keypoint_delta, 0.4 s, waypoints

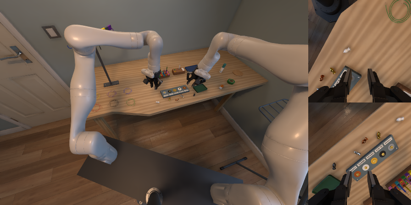R 265 533 563, -19 97 15, -92 -23 33, 30. L -2 557 559, 0 100 -1, -79 0 62, 30. Camera 717, 0 81 59, 100 0 0

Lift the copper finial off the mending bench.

R547498550482498515485488516 L618547487508499511491500494
